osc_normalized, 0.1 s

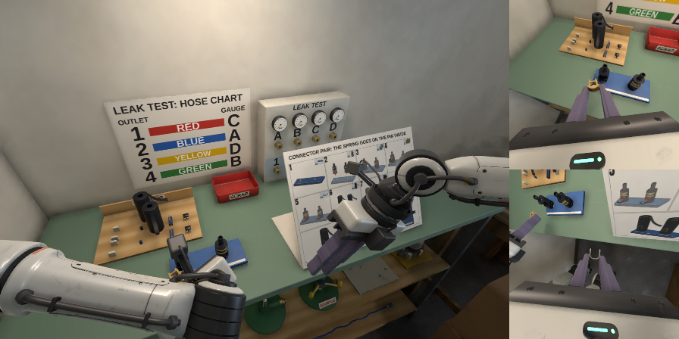R 404 -217 118, 9 43 -90, 8 -90 -42, 24. L 461 68 82, 65 29 -70, 50 -86 10, 28. Base. Camera 156 -20 553, 80 -19 -56, -23 -97 0

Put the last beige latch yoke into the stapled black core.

[0.000, 0.000, 0.000, 0.000, 0.000, 0.000, 0.72, 0.011, -0.019, -0.025, 0.056, -0.059, -0.084, 0.67, 0.000, 0.000, 0.000]
